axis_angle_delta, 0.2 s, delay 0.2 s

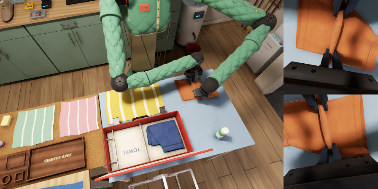R 563 210 838, 21 0 -98, 0 -100 0, 12. L 677 210 838, -21 0 -98, 0 100 0, 11. Base. Camera 1119 -261 1836, -48 9 -87, 23 97 -3

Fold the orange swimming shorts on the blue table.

right position: 0.1 0.0 -0.1; gripper: 0.6
left position: 0.0 0.1 -0.2; rotation: -0.80 0.60 -0.05 0.1; gripper: 0.6
base: 0.0 0.0 0.0
